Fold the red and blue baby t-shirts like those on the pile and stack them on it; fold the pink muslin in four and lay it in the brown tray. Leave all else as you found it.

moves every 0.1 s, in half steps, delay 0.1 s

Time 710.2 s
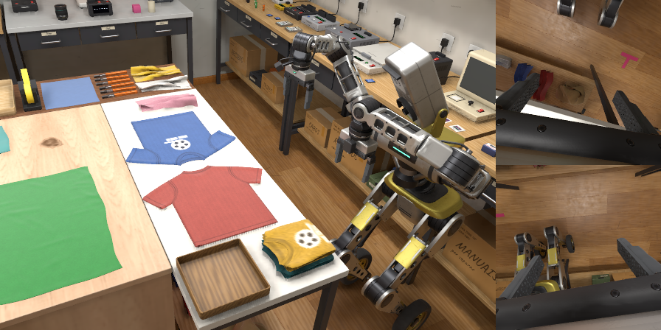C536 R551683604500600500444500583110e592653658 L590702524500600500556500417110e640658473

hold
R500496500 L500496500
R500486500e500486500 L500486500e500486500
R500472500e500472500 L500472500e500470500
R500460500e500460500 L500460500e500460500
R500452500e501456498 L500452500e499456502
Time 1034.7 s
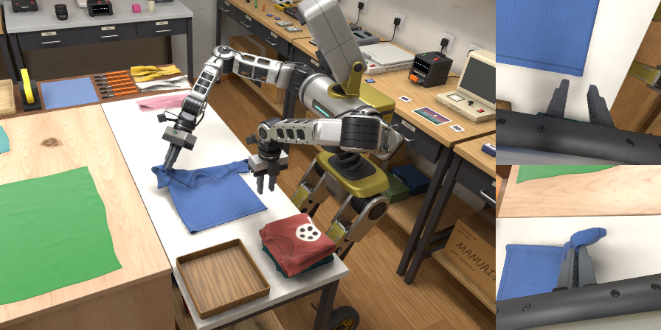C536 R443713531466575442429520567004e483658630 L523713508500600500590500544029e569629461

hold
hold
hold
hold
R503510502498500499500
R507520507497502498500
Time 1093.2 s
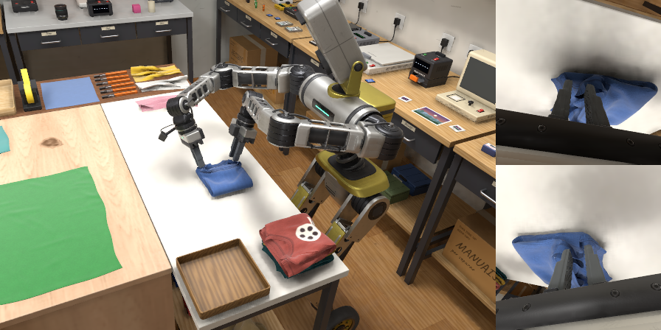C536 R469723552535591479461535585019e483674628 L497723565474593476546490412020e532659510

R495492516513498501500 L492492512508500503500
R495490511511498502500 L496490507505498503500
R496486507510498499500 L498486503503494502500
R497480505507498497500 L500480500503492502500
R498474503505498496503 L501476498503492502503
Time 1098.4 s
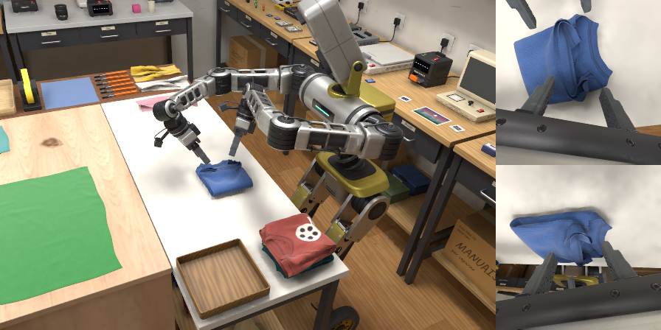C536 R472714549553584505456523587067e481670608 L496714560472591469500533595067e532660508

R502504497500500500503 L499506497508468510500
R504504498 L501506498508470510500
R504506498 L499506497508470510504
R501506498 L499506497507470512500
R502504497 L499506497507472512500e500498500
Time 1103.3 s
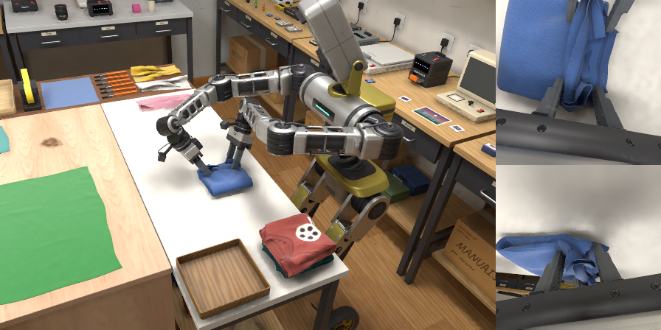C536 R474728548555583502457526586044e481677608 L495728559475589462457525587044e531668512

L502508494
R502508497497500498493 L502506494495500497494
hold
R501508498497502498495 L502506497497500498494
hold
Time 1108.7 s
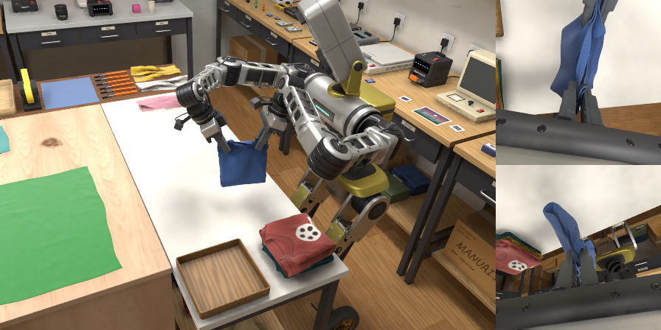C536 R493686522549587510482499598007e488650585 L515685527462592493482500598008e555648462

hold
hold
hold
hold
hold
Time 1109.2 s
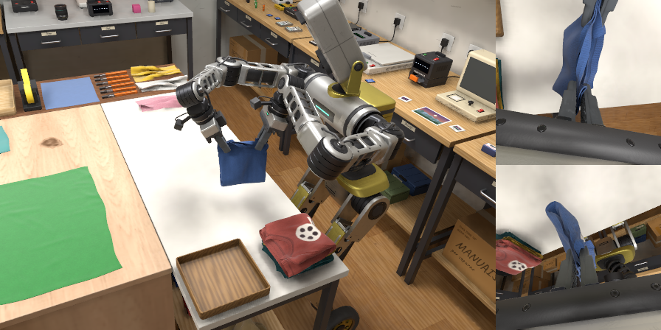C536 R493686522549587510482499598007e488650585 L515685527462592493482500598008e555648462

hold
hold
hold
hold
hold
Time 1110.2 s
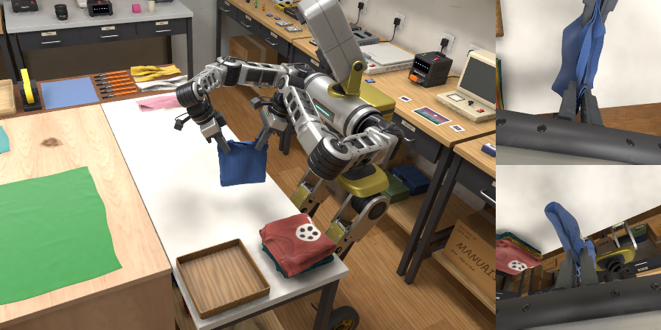C536 R493686522549587510482499598007e488650585 L515685527462592493482500598008e555648462

hold
R506496494502508501500 L506496487503508499500
R513492487503516499500 L515492474504516500500
R519488481504522498500 L522490462504522500500
R523488479506524499500 L524488459506524499500
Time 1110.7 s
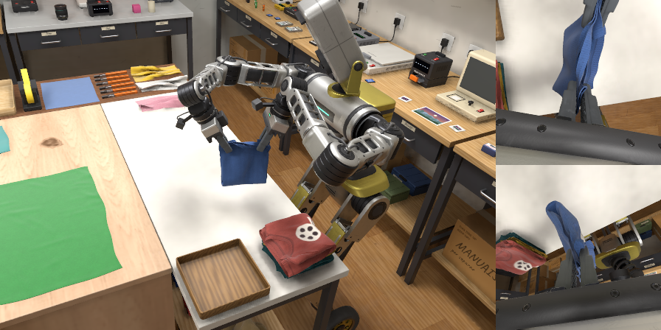C536 R495684520550586506492497600007e488649585 L518684522461592499492498600008e562650456

R527488477506526499500 L526488455506526499500
R531486475506528499500 L529488452506528499500
R533486474507530500500 L532488450506530499500
R537488472507532500500 L535490446508532498500
R539490468506534499500e506482499 L537490443508536498500
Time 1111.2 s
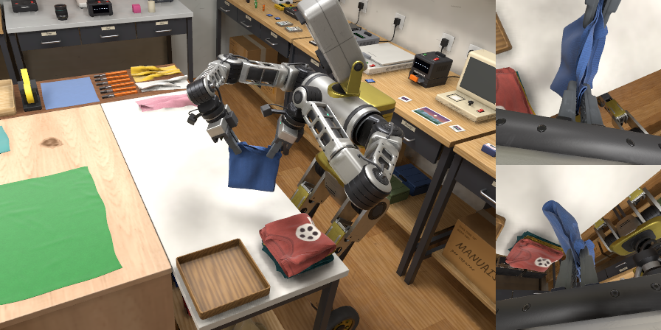C536 R503681514551586499515492599007e489647584 L525681510464592513515492599008e577656446

R542490468507536497500 L538492441507536500500
R545492467508536498500 L538494441508536498500
R549496465509536497500 L539496439508536495500
R553498462510536492500 L543498437509536494500
R555498462511534490500 L544500438510536492500
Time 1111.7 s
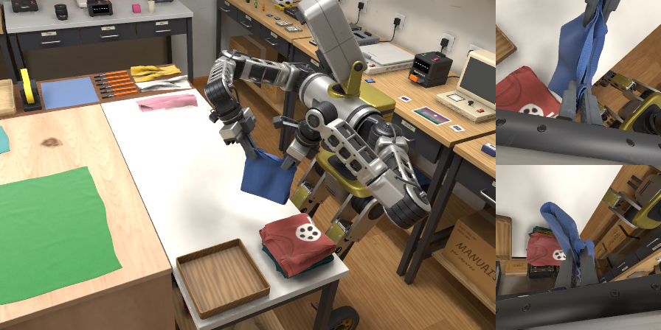C536 R516679503552585488549483586007e491643581 L537679492474591533548482586008e603665439

R559498460511534490500 L544500438511534490500
R562500459511534490500 L546500437512534489500
R564500460512532489500 L546500439512534489500
R563498462511532490500 L546500444511532490500
R560498465511530490500 L544500450510532492500
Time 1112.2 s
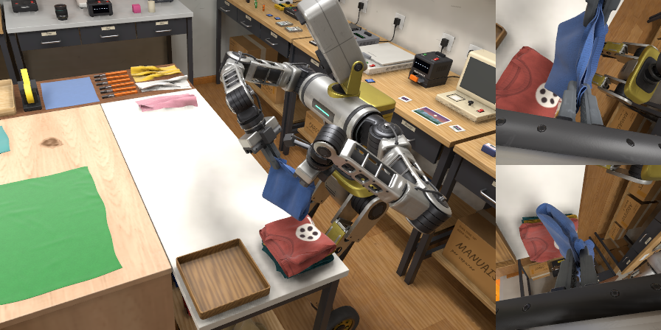C536 R532679493554582481568470567007e495642576 L548679477493588547568470567008e612667440

R558500468511528490500e522484481 L541500455508530491500e511494502
R548502474508522491500e515488491 L534502465506522490500e511484502
R538502482505516492500e508496495 L529502473506516490500e515474503
R533502486505512492500e510500488 L527504477505514492500e519464503
R533504486505510492500 L525504480505512492500e522462507
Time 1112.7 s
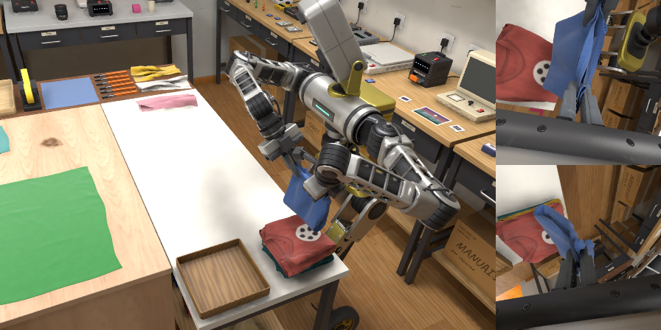C536 R545679486556579476577460549007e500639571 L557679467511584553577459549008e617664440

R533506486505510492500 L526506481504510491500e519462507
R530508486505510492500 L525508483504510491500e516460508
R532508487505510492500 L527508484505510492500e518462509
R529506488505510492500 L524508485504510493500e512468508
R518504495 L514504493e504480505
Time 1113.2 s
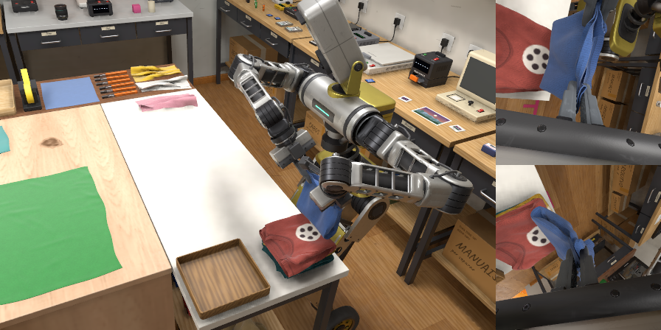C536 R555681482561575475578451539007e503640566 L565681461523580556578451539008e622652442

L504502498499502497500
hold
hold
hold
hold
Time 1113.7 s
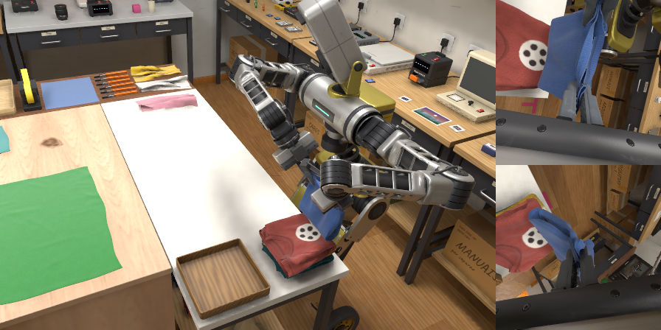C536 R555681482561575474578450538007e503640566 L565682461524580555578450538008e622651443

hold
hold
hold
hold
hold
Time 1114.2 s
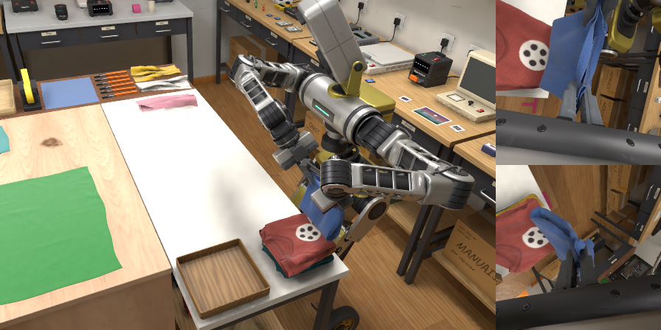C536 R555681482561575474578450538007e503640566 L565682461524580555578450538008e622651443

hold
hold
hold
hold
hold
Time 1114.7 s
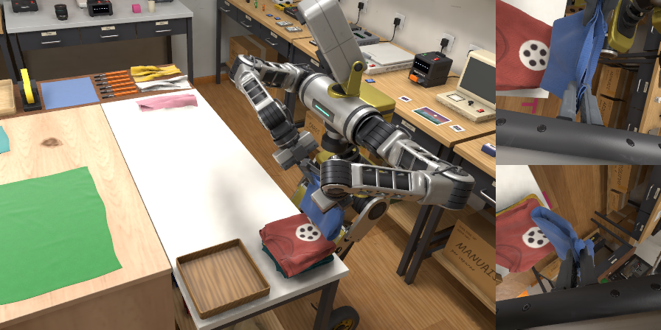C536 R555681482561575474578450538007e503640566 L565682461524580555578450538008e622651443

hold
hold
hold
hold
R511508505 L511506505
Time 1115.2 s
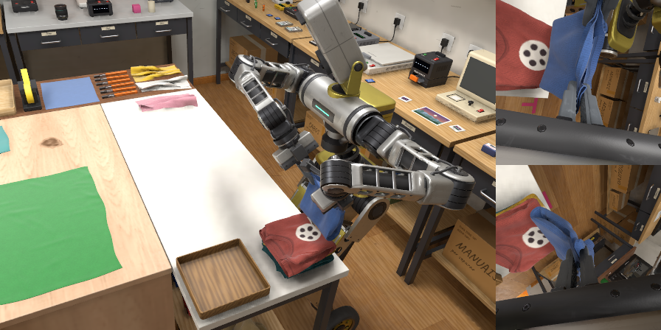C536 R555681482561575474578450538007e503640566 L565682461524580555578450538008e622651443

R522514510 L522514510
R524518511 L526518512
R520518510 L522518510
R516518508 L516516508501500498500
R511516505498500499500 L511514505
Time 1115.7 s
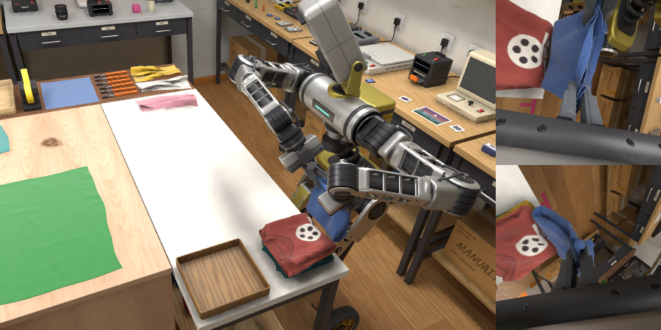C536 R560685484561575474578450538007e503640566 L571686464524580555578450539008e627656443

R502512501 L502512501
R491508496500500500500 L490508494
R476504489 L475504487
R466504483 L464504482
R461504480 L463504481
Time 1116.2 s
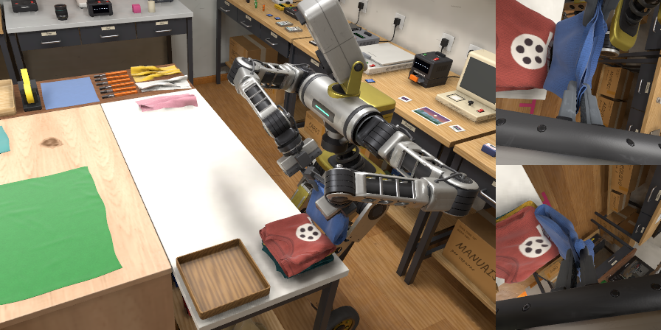C536 R556688482561575474578450539007e502643566 L567688462524579556577449538008e624654442

R464506482 L464506482
R468510484 L466510483
R468512484 L468512484e472482499
R468514484 L469514485e472486499
R469516485 L471514486e474488500
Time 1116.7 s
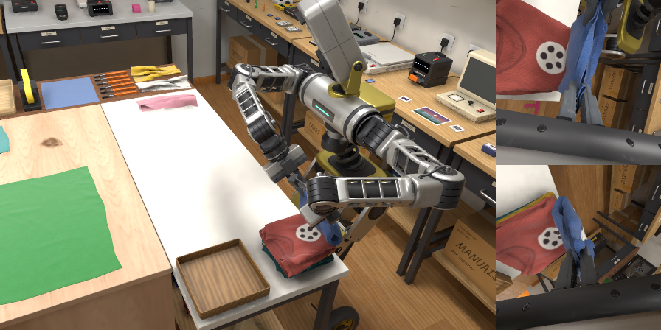C536 R548690478561575474577450539007e502647564 L558690457524579556577449538008e616650442

R473516487 L474516485500500500500e472494499
R475516487 L474518485e474494500
R477518488 L477520488
R479520489 L479518489
R480520490 L482520491
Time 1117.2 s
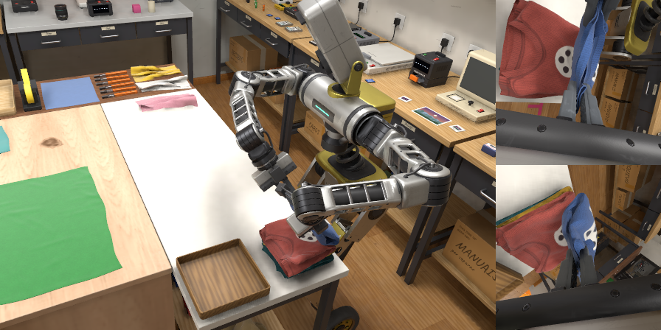C536 R541696474561575474577450539007e503652561 L551696454524579556577449539008e607648441

R482518491 L484518492
R485518493 L485518493
R489514495 L487514494
R492508497 L493508496
L498502499
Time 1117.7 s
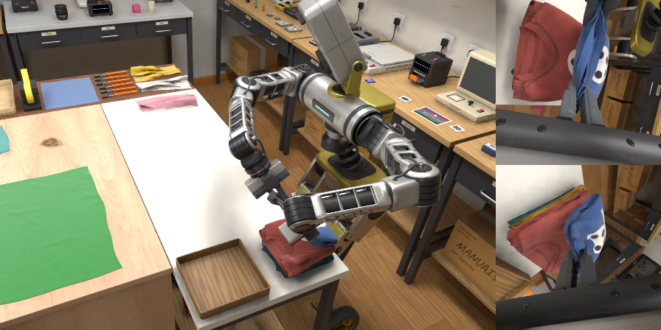C536 R537700473561575474577450539007e504656559 L547700452524579556577449539008e603649441

R500500500
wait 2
R495512497 L497510498
R491524496 L492522495
R487532494 L487532494
R485534493 L485536493
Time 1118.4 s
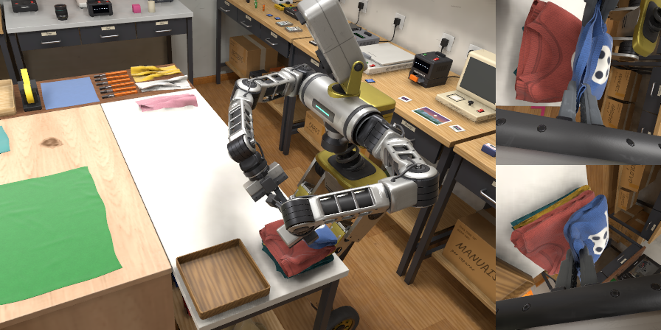C536 R536703472561575474578450539007e505658558 L546703451524579556577449539008e601650441

R487534494 L485534493501500503500
R489528495503502499500 L489526495
R493516496 L495514497
R498506499
hold
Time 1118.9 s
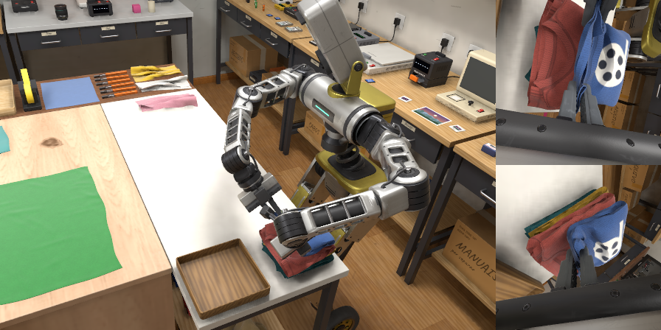C536 R533710471561575474578450538007e506662556 L544710450523580556578450539008e598652441

L500500500
hold
L500500500500502500509
hold
R498498499499500502507 L498500499500500500510
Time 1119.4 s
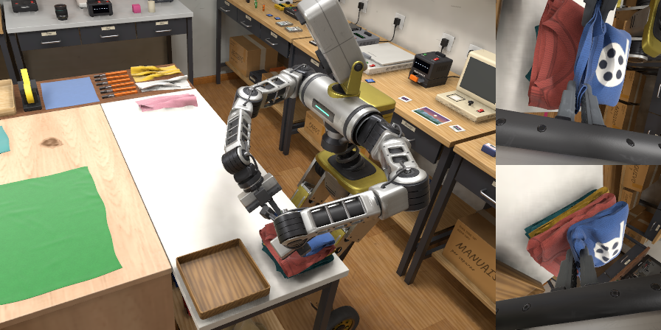C536 R533710471561575474578450538007e506663556 L544710450523580556578450538010e598652441

L497500498498500499504
R497498498500500500505 L496498500498500499497
R494498498 L496498500
R497498498500498500504 L494496498500500500507
R495494497 L492492497
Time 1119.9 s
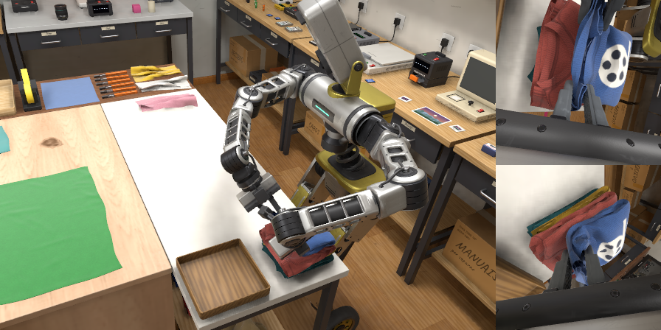C536 R532709470561575475578450539023e507662556 L542709450524580555578450539023e597652441

R492488495 L492488495
R489482495499500502500 L490484494e488488504
R489480495 L487482494499500502500
R487476494498500503500 L487476494498500503500
R488472492498500503503 L489472495500500504503
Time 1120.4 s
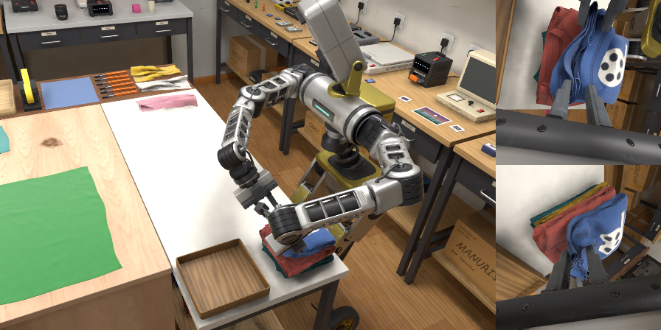C536 R529705469560576474578452539023e509660554 L539705448523581555578451539023e594649442

R490470494498500506500 L491470496498500506500
R493472496497500508500 L493472496496500507500
R497470498495500508500 L495472497495500508500
R497470501495500508500 L497470498495500508500
R496472500495500508500 L498470499496500509500
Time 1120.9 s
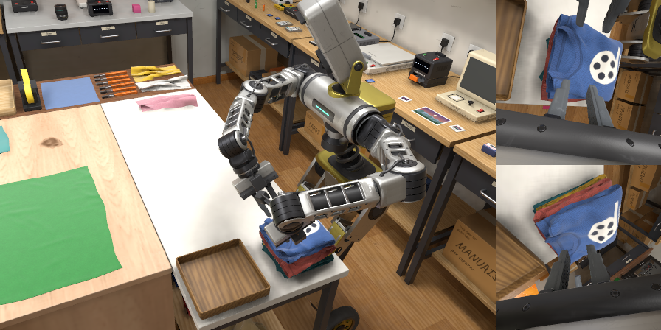C536 R527696468554579471581459541026e509655555 L537697447517584552581458541026e596647442

R498474499496500509500 L500474500496500509500
R501484498 L500486500
hold
L498500499
hold
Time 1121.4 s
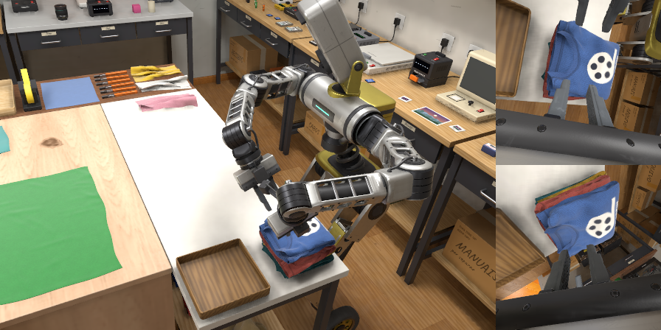C536 R527693468551581470583463542026e509652556 L537693447514585550583462541026e598646442

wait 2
R500500500
hold
R494498510499500502503
R481496526500498507500
R467496541501498510500
